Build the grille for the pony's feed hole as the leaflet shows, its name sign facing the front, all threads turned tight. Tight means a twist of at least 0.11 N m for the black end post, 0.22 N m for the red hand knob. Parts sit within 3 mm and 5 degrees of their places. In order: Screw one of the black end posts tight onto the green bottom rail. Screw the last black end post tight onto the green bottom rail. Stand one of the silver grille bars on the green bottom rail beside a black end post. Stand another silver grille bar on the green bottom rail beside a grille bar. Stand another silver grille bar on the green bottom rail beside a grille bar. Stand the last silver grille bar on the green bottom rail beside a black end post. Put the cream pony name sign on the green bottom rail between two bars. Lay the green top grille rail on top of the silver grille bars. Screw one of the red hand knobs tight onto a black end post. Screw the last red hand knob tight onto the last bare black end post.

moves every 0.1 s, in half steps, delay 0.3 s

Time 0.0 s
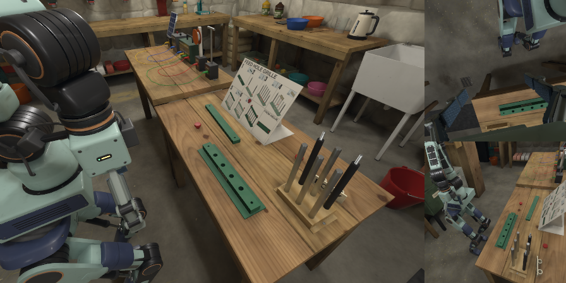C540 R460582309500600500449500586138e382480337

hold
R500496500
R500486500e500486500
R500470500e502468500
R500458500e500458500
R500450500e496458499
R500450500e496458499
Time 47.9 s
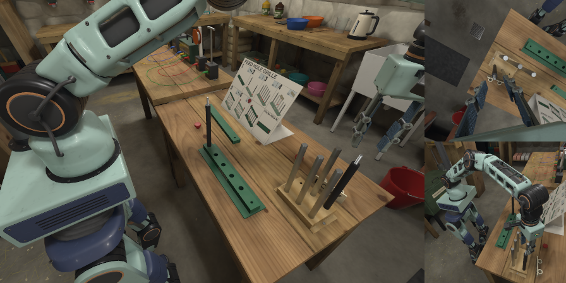C540 R595573341500600500404500529045e508496346

hold
hold
hold
R500520500
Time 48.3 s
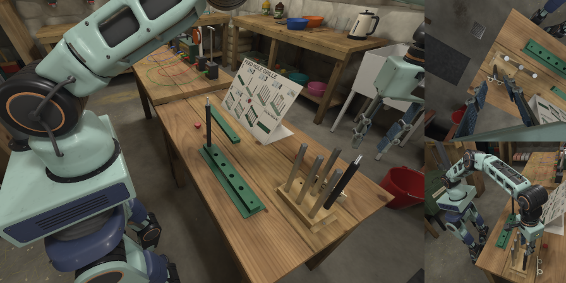C540 R595573341500600500404500528045e508496346

R500542500
R500564500
R500572500
R500574500e510526513
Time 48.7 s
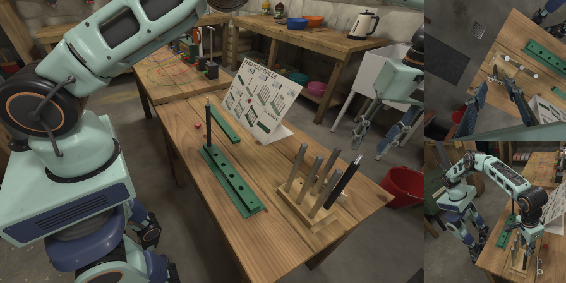C540 R595578341500600500404500528045e508497347

R500572500
R502556500
R500538500
R500520500
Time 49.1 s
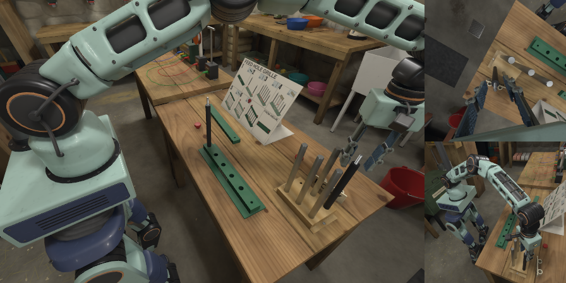C540 R595595341499600500404499528045e510502349

R500506500
hold
R500498500500500500460
R500498500500500500460
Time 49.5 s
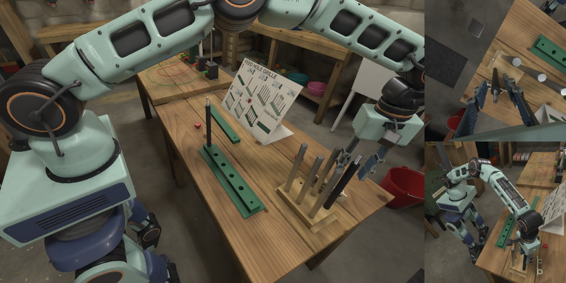C540 R595599341500600500404500528045e511504349

R500500500500500500460
R500500500500500500467
hold
hold
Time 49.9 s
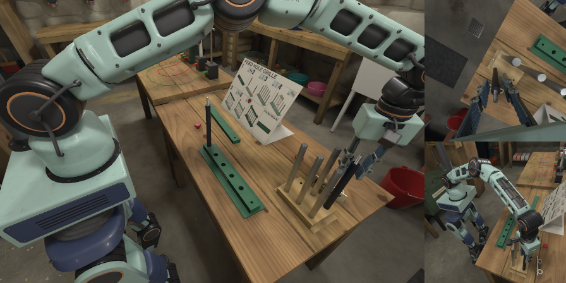C540 R595599341500600500404500529020e511504349

hold
hold
R500476500
R500452498500498500500
R500436484500494500500
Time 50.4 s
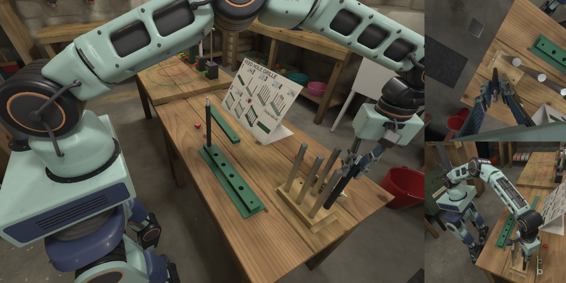C540 R595599341500600500404500529019e511504349

R494438467500486500500
R487438444500474500500
R473440428500462500500
R451446427500452500500
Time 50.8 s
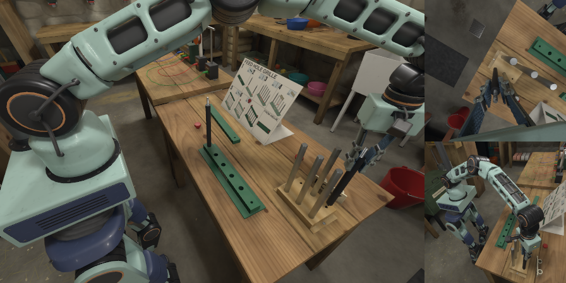C540 R595589339500600500403500525019e509499346

R431454440500446500500
R410464462500444500500e436414493
R399478482500444502500
R394492506500444502500
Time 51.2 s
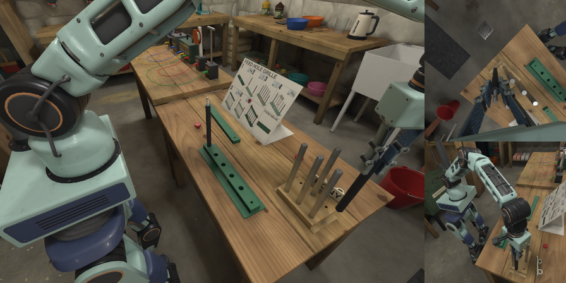C540 R587577324501600500400501495019e501484340

R396502522500446502500
R398510539499446504500
R404516552499446504500
R415524561500446502500
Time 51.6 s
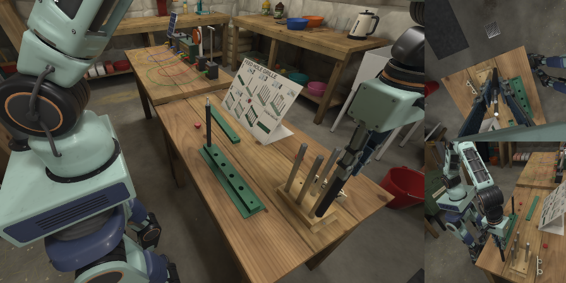C540 R566573322501600500411501454019e484467339

R420534566500444502500
R429542565500446502500
R435548562502448502500
R445544549502456502500
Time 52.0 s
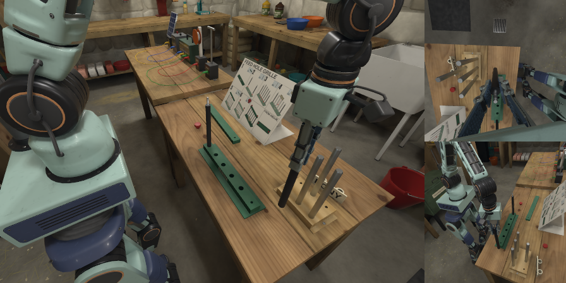C540 R546578333501600500437500423019e471459340

R457538535502466502500
R475522519500480500500
R489510509500492500500
hold
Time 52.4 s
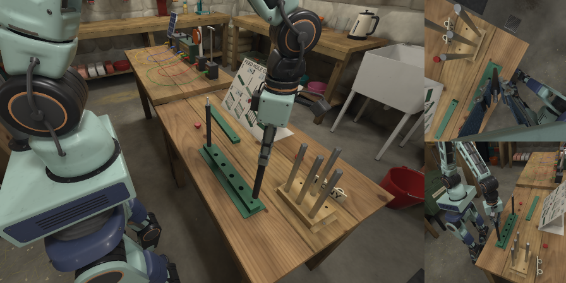C540 R533588345500600500468500405019e469458341

R498500500
hold
hold
hold
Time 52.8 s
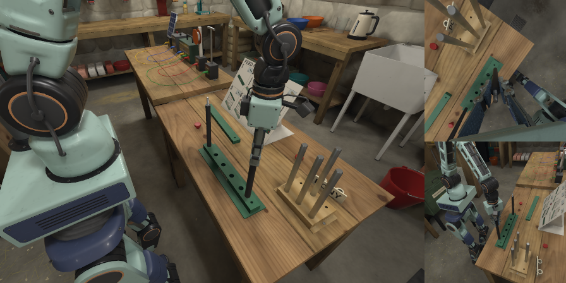C540 R530590347500600500475500403019e469458342

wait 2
R508504497
R519510494
R521514495
R517514496
R510512497
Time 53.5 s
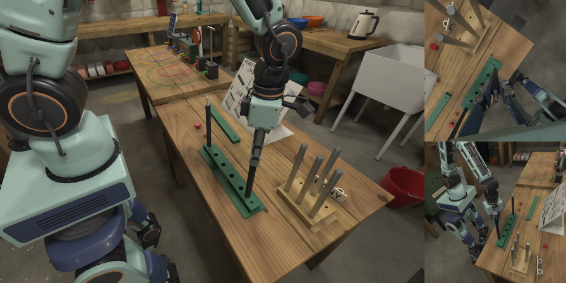C540 R531591346500600500474500403019e471459342

R506512499
R502512500
R500512500
R498514500e512504489
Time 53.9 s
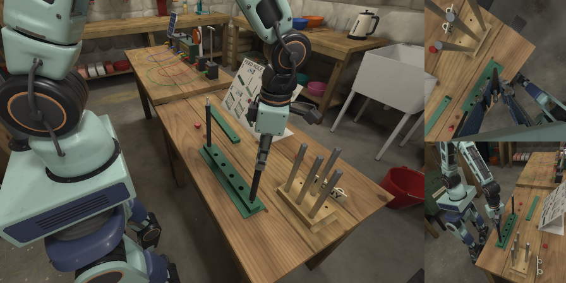C540 R534594345500600500474500403019e474461342

R498514500e512504487
R500508500
hold
hold
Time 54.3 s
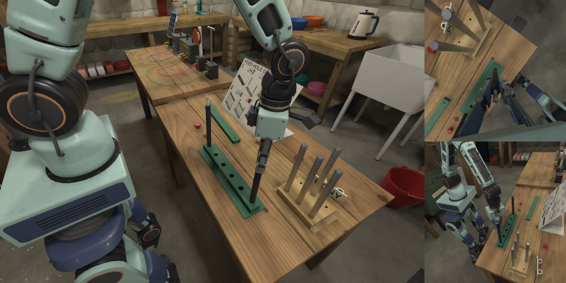C540 R534597345500600500474500403019e476461341

R502506500500544500500
R502506500500588500500
R502506500500606500500
R502506500500606500500
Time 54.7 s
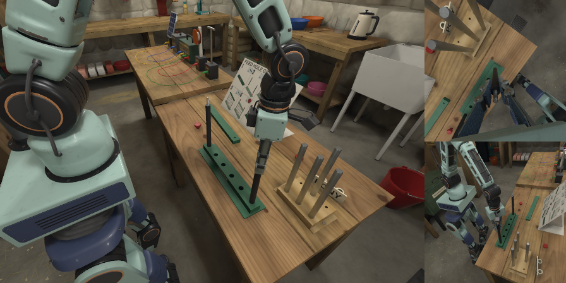C540 R534597345500600500463500407019e476462342

R502506500500610500500
R502506502498608500500e497508540
R502506502498610500500
R504504503498608500500
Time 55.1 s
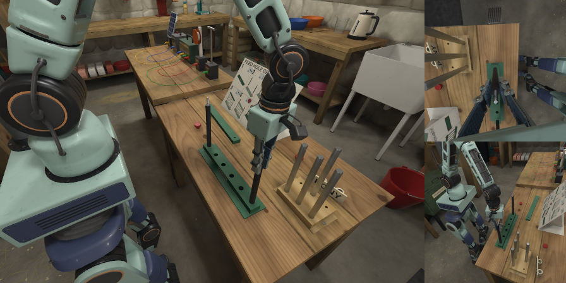C540 R534597345499600500412500452019e476462347

R504504503500608500500
R504504503500610498500e499512540
R506504503498610498500
R506504501498608500500
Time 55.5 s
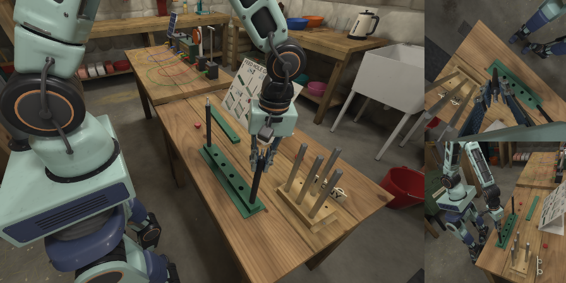C540 R534597345499600500404499529019e475464354

R506504501498608500500
R506504501498608498500
R506504501498608498500e496520544
R506504501498610498500
